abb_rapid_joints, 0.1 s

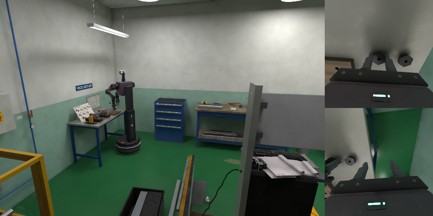R joints 79 12 -123 50 -55 13 -75, 581 -154 79, 0 0 -100, 50 -86 0, 65. L joints 67 -1 -116 51 -56 -3 -3, 485 7 18, 0 0 -100, 51 -86 0, 34. Torso joints 886. Base. Camera -3001 1994 1052, 68 -69 -25, -71 -70 0
T_ROB_R: MoveAbsJ [78.8,11.7,-123.1,49.7,-54.8,12.8,-74.8], vmax, fine, tool0;
T_ROB_R: g_MoveTo 65.3;
T_ROB_L: MoveAbsJ [67.1,-1.1,-115.9,51.0,-56.4,-3.2,-3.1], vmax, fine, tool0;
T_ROB_L: g_MoveTo 33.7;
Set_torso [885.9];
Set_base [0.0,0.0,0.0];

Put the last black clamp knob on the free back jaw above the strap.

T_ROB_R: MoveAbsJ [79.0,12.0,-122.9,50.6,-54.9,12.4,-74.4], vmax, fine, tool0;
T_ROB_L: MoveAbsJ [70.5,2.4,-113.6,58.7,-59.3,-4.9,-0.4], vmax, fine, tool0;
T_ROB_L: g_MoveTo 0.0;
Set_base [-0.1,0.0,0.0];
